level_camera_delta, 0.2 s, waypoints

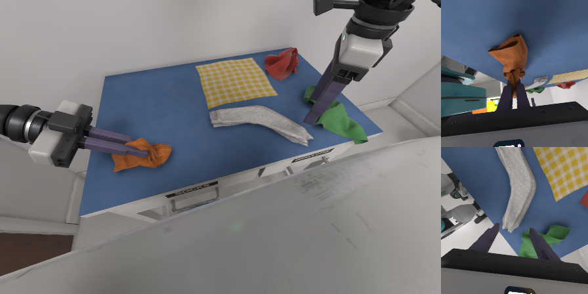R 241 275 294, 0 100 0, 44 0 90, 84. L -195 323 194, 82 57 6, -8 0 100, 10. Base. Head -19 58. Camera 1138, 0 85 53, 100 0 0

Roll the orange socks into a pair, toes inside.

R500500500 L488504498500496498499 B500500500
